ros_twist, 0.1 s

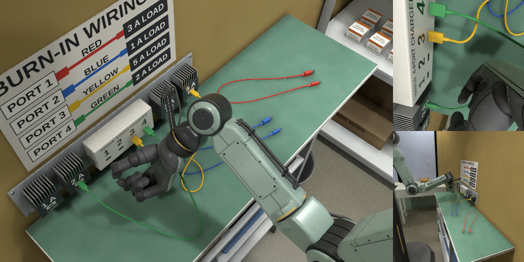R 518 -351 117, 97 14 -17, -17 1 -98, 7, tips 22 38 129, 24 76 130, 8 53 90, -13 49 79. Base. Camera 443 101 928, -12 -55 -82, -98 21 0

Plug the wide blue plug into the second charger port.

twist: {linear: {x: -0.105, y: -0.023, z: 0.046}, angular: {x: -0.60, y: 0.23, z: 0.30}}
gripper: {position: 0.007}
thumb: {thumb_x: 0.000, thumb_y: 0.000, thumb_z: 0.000}
index: {index_x: 0.000, index_y: 0.000, index_z: 0.000}
middle: {middle_x: 0.000, middle_y: 0.000, middle_z: 0.000}
ring: {ring_x: 0.000, ring_y: 0.000, ring_z: 0.000}
cmd_vel: {linear: {x: 0.000, y: 0.000}, angular: {z: 0.00}}
